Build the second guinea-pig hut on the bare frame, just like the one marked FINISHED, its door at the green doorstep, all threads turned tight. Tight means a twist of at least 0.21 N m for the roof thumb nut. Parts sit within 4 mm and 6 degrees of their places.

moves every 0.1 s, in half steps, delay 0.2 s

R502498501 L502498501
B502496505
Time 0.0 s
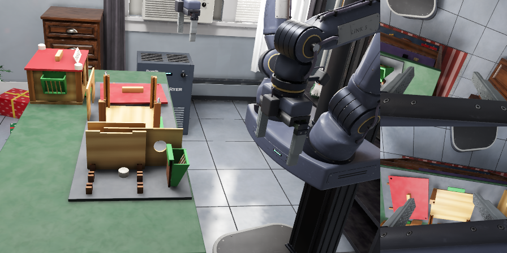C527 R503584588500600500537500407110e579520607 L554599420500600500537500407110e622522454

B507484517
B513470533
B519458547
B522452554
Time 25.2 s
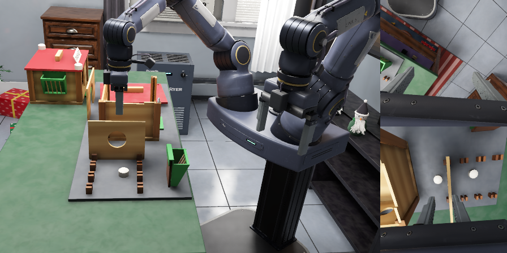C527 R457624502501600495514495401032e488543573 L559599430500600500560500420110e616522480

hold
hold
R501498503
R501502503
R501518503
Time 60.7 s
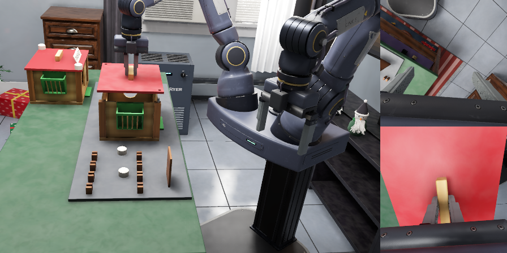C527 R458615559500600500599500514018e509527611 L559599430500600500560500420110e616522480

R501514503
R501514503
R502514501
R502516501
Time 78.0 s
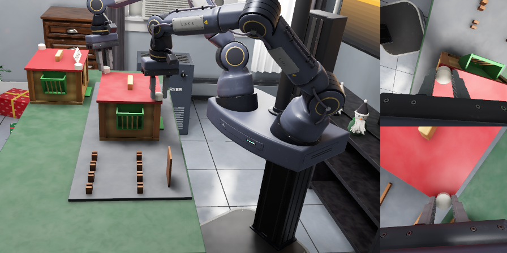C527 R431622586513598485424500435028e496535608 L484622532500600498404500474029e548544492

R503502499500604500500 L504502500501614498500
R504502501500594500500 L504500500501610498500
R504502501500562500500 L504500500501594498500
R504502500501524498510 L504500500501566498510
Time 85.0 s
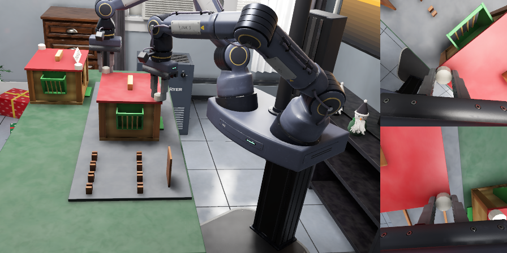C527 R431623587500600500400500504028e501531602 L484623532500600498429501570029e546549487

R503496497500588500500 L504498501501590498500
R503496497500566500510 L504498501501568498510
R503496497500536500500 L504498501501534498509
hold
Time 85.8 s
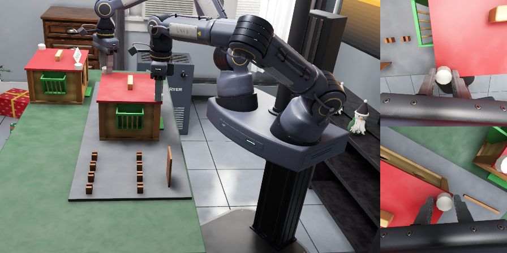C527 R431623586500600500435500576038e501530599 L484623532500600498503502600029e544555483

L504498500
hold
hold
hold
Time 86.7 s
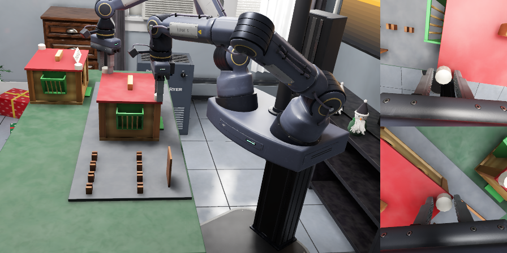C527 R431623586500600500414500551038e501530600 L484623532501600499470502595038e545553484

R503496499500388500500 L503498499499388502500
R503496499500386500500 L503498499499386502500
R502498501499388502500e496508522 L503498499499388502500
R504498501499388502500 L503498499499388502500
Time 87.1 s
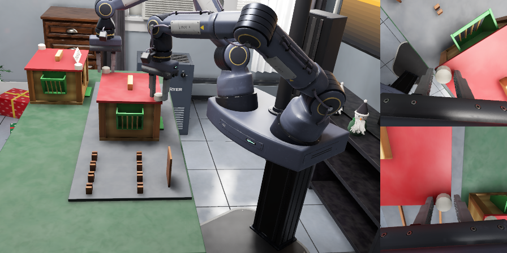C527 R431623586500600500405500470038e500531603 L484623532501600499409501542038e546548488

R504498501500388500500 L504498500499388502500
R503498499500388500500 L503498499499388502500
R503498497500388500500 L503498499499388502500
R503498499500388500500 L502498501499386502500
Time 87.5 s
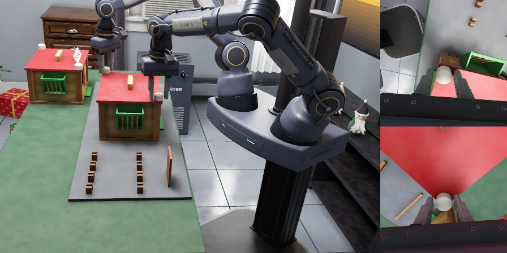C527 R431623586500600500458500409038e500532608 L485623532500600498408500461038e549544493

R503498499500388500500 L504498501499388502500
R503498499499388502500 L503498499499388502500e505490521
R504498501501388503500 L503498499501388503500
R504498501502388501500 L503498499501388503500
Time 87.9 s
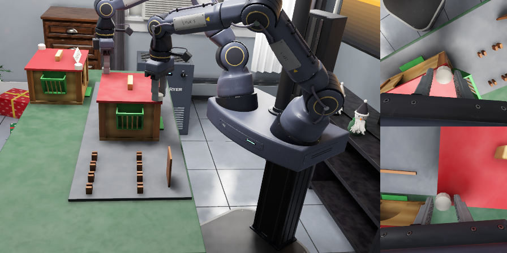C527 R431623586501600500540499408038e499533610 L484623532501600498468499405038e551540499

R503496499500388500500 L504498500499388502500
R501498498500388500500e493512519 L504498501499388502500
R502498501500388500500 L502498501499390502500
R504498500500386500500 L503498499499388502500
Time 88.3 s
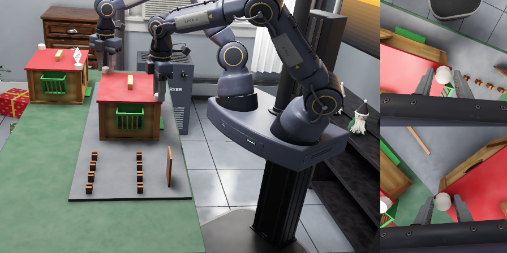C527 R431623586500600500597500477038e499535614 L485623532500600499558499418038e553537506

R503498499499390502500 L503500499499390502500
R503498499499386502500 L504500500499386502500
R503498499500392500500 L502498501501392503500
R503498499500410500500 L503498499501410503500
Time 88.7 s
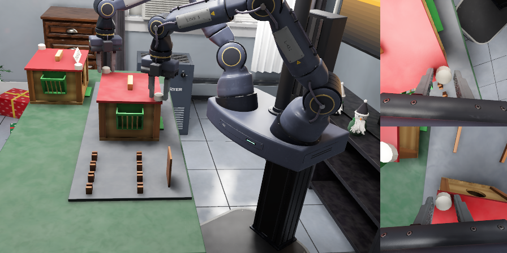C527 R431623586500600500587500549038e498536617 L484623532501600498598499478038e554535511

R504498500500434500500 L503498499500434500500
R504498500500464500500 L504498500500466500500
L503498499500488500500
hold
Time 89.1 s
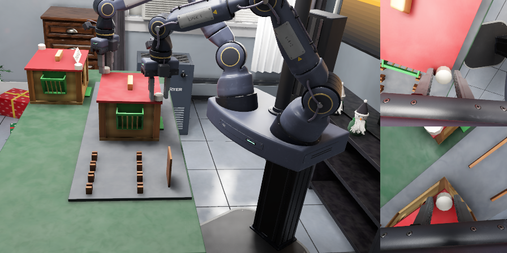C527 R431623586501600500538500592038e497537619 L484623532501600499590500543038e555534517

R503496499499502502462 L502500501500500500462
hold
R502498501 L504498500
hold
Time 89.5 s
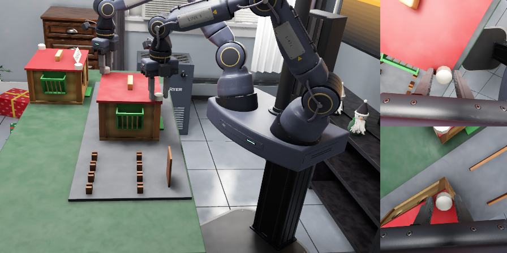C527 R431623586500600500534500594038e497537619 L484623532501600499588500548038e555534518

R503498499
hold
hold
hold
R503498499500546500500 L504498500500548500500
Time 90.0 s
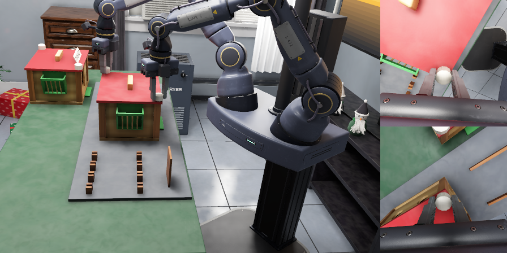C527 R431623586500600500534500594029e498537619 L484623532501600499588500548028e555534517

R503498499500592500500 L504498500500594500500
R503498499500612500500e500496489 L503498499500614500500
R503498499500612500500 L503498499501612498500
R503498499500616500500 L503498499501614498500e487510461
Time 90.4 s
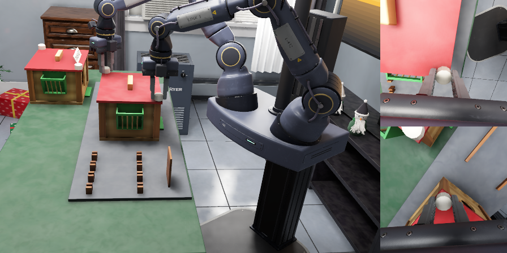C527 R431623586500600500570500572029e498536618 L484623532500600499600500506028e555535515

R503498499501612498500 L503498499501612498500
R503498499501612498500 L503498499501612498500
R504498500500612500500 L503498499501612498500
R504498500500612500500 L503498499501612498500
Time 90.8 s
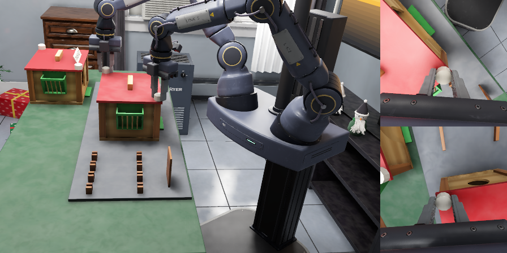C527 R431623586500600500600500495029e498535615 L485623532500600499571499429028e553536507

R504498500500612500500 L502498501501612498500
R504498500500612500500 L502498501500612500500
R504498500498614499500 L502498501500612500500
R504498500498612499500 L502496501501612498500
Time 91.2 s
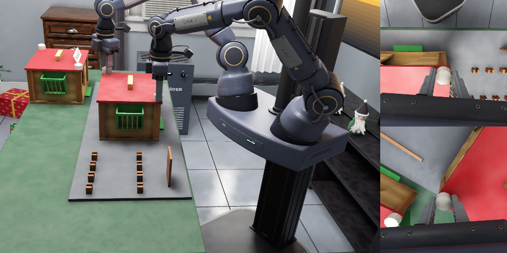C527 R431623586500600500563500422029e499533612 L485623532501600499495499400028e551539501

R504498500500612500500e499500491 L502496501501614498500e486524469
R505498498500614500500 L502496501501614498500
R505496498498614499500 L502496501503612499500
R505496498498614499500 L501496503503614499500
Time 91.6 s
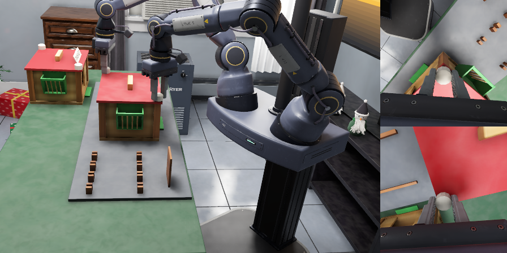C527 R431623586500600500486500401029e500532609 L485623532501600498423499436028e549542495

R505496498498612499500 L503496503503614499500
R505496498500612500500 L503496503503612499500
R503496497500612500500 L503496503501612498500
R503496497498614499500 L504496501501614498500
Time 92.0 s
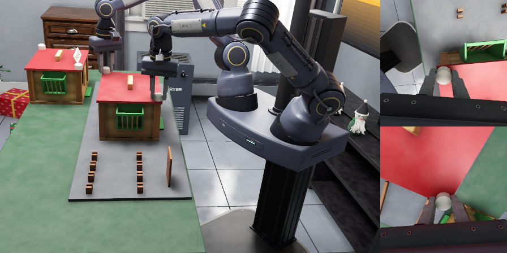C527 R431623587500600500417500445029e500531606 L484623532500600498401501515028e547546489

R503496497498612499500 L504496501501614498500e486528480
R503496497500612500500 L504496501501612498500
R503496497500608500500 L504496501501608498500
R503496497500590500500 L504496501501590498500
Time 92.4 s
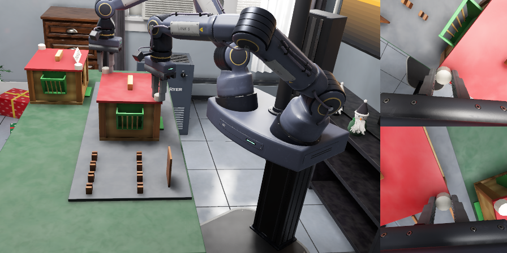C527 R431623587500600500403500525029e501530602 L484623532500600498446501584028e545551485

R503496497500566500510 L504496501501566498510
R503496497499536502509 L504496501500536500500
hold
R503496499500502500500 L504496501500502500500
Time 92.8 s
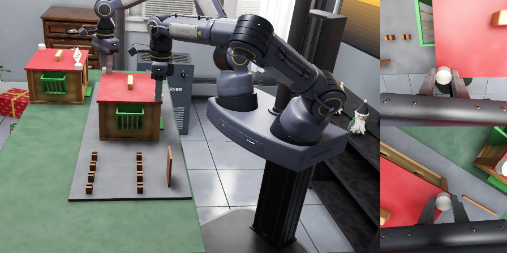C527 R431623586501600500434500575029e501530598 L484623532500600499501501600028e544555483

hold
hold
hold
hold
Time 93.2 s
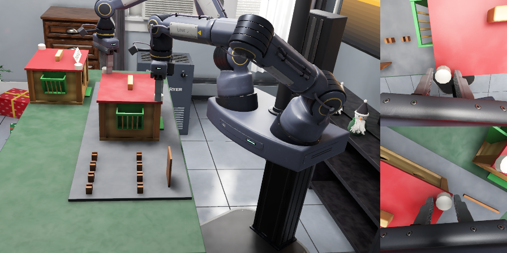C527 R431623586500600500436500577038e501530598 L484622532500600499503501600038e544555483

R503498499500452500500e497504514 L503500499500454500500
R503498499500406500500 L503500499500406500500
R504498501499388502500 L503498499499386502500
R504498500499386502500 L504496500499386502500e508482512
R503496499500386500500 L504498500499386502500
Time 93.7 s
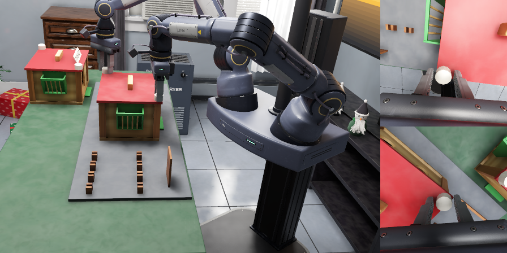C527 R431623586501600500414500551038e501530600 L484623532501600499471502596038e544553484

R503496499500388500500 L503498499499390502500
R502498501500386500500 L503498499499386502500
R504498501500386500500 L504498500499386502500
R503498499500388500500 L502498501499388502500
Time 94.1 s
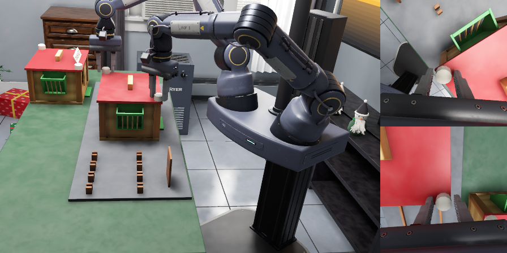C527 R431623586500600500404500471038e500531604 L484623532501600499410501543038e546548487

R503498499500386500500 L503498499499388502500
R503498499500388500500 L503498499499386502500
R503498499499386502500 L503498499499386502500e507486522
R503498499499386502500 L502498501499388502500
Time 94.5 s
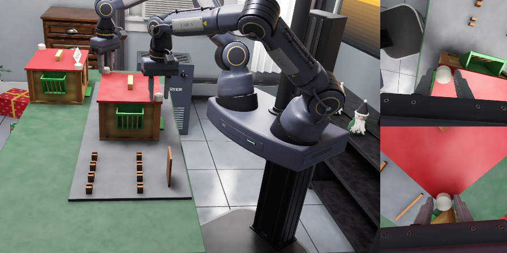C527 R431623586501600500458500409038e500532607 L484623532500600499408500461038e549544493

R502498501500386500500e495510519 L503498499499386502500
R504498500500386500500 L504498500499386502500
R504498501502388501500 L503498499499388502500
R503496499502388501500 L503498499499388502500
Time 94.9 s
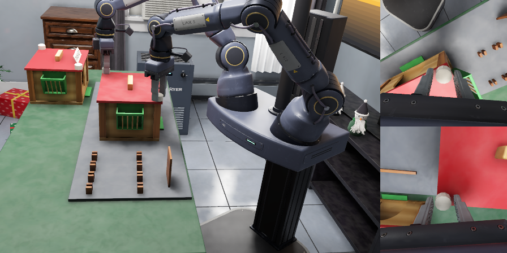C527 R431623586500600500540499408038e499533610 L484623532500600498468499405038e550540498

R503498499500388500500 L503498499501386503500
R503498499500386500500 L504498501501386503500
R504498500500386500500 L504498501499388502500
R502498501500388500500 L503498499499390502500
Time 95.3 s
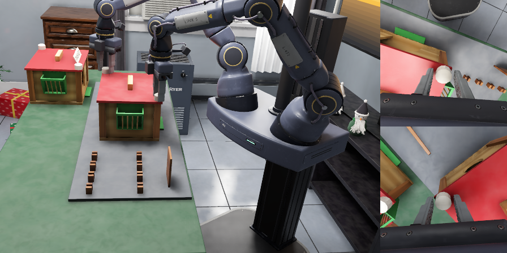C527 R431623586500600500595500467038e499534613 L484623532500600499549499413038e553537504

R502498501500388500500e494512521 L503498499499388502500e503496525
R503498499499386502500 L503498499499386502500
R504498500499392502500 L502500501499392502500
R503498499500408500500 L504498501501408503500
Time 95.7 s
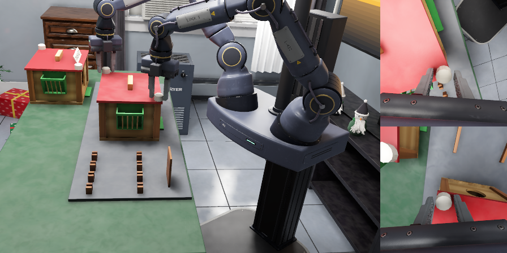C527 R431623586501600500587499549038e498536617 L485623532500600498598499478038e554535511

R503498499500434500500 L504498500501434503500
R503498499500466500500 L503498497500464500500
R503498499500488500500
hold
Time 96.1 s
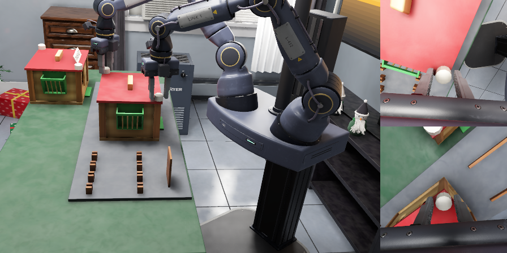C527 R431623586500600500539500592038e497538619 L485623532500600499591500542038e556534516

R504498500500500500462 L503500499500500500462
hold
hold
R502498501
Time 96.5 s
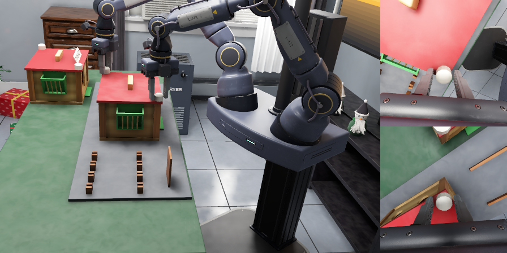C527 R431623586501600500533500594038e497538620 L484623532501600499588500548038e555534517

hold
L502498501
hold
hold
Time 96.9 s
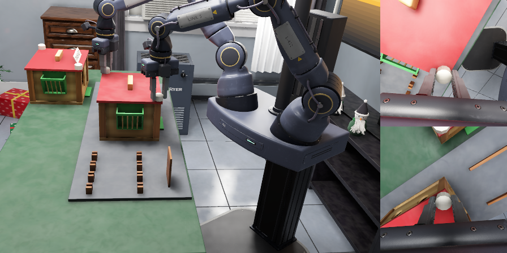C527 R431623586501600500534500594028e497538620 L485623532501600499588500548028e555534517

R501498498499546502500 L502498501500544500500
R501498498499594502500 L502498501500588500500
R503498499500612500500 L502498501500604500500
R502498501500614500500 L502498501501606498500
R502498501500614500500 L502498501501606498500
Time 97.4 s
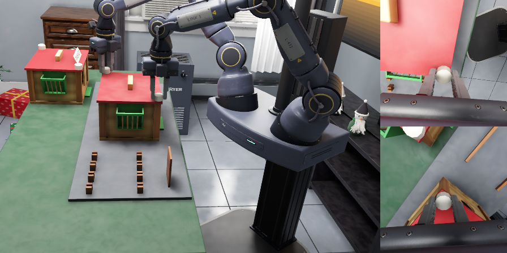C527 R431623586500600500570500572028e498537618 L485623532500600498600500509028e555535514

R502498501500614500500 L502498501501606498500
R502496501500612500500 L502498501501604498500
R504496501500614500500e501496492 L502498501501606498500
R504496501500614500500 L502498501501604498500
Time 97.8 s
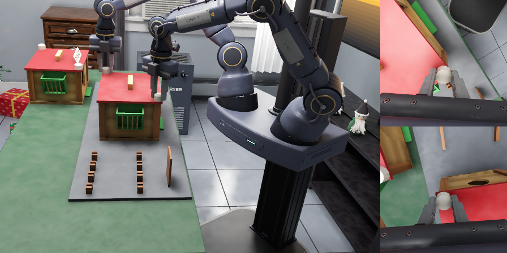C527 R431623586500600500600500496028e498535615 L485623532500600498577499436028e554536508

R504496500500614500500 L502498501501604498500
R504496500500612500500 L502498501501604498500
R504496500500614500500 L502498501501606498500e487518467
R504496500501610498500 L502496501501604498500
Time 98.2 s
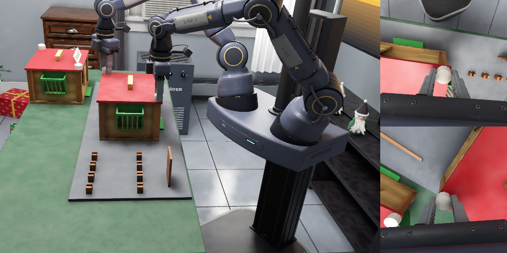C527 R431623586500600500563500422028e499534612 L485623532501600499510498401028e552538502

R504496500501614498500 L502496501503606499500
R505496498500612500500 L502496501503604499500
R505496498500614500500 L502496501502606501500
R505496498500614500500 L502496501502606501500
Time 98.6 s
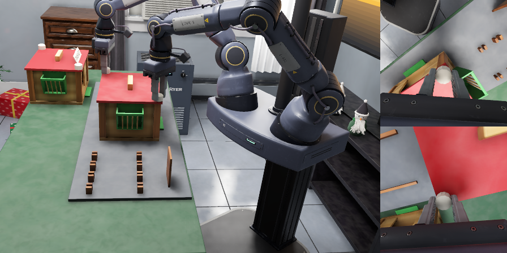C527 R431623586500600500485500401028e499532609 L485623532501600498438499422028e550541496

R505496498500612500500 L502496501501604498500
R505496498500612500500 L502496501501604498500
R505496498500614500500e500500489 L502496501501606498500
R503496497500614500500 L504496501503606499500
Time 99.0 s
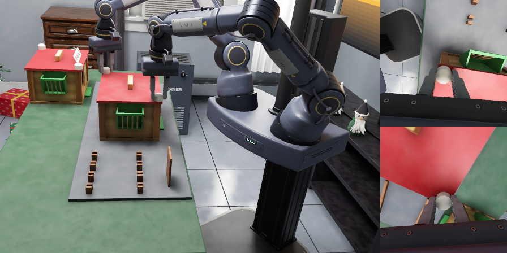C527 R431623587500600500417500445028e500531605 L485623532501600498401500488028e548545491

R503496497500612500500 L504496501503604499500e488526476
R503496497499610502500 L504496501501604498500
R503496497499614502500 L502496501501606498500
R503496497500614500500 L502496501501604498500
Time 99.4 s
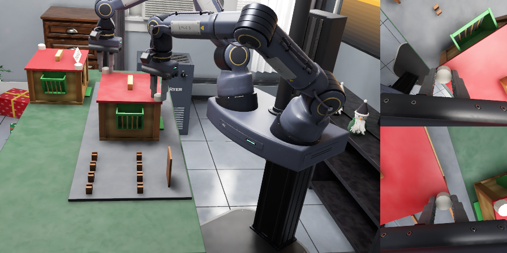C527 R431623587501600500403500524028e500530602 L484623532500600499421501561028e546549487

R503496497500608500500 L502496501501596498500
R503496497499584502500 L504498501500570500500
R503496497499554502500 L504498501502540501500
R501496496500542500500 L502496501502528501500
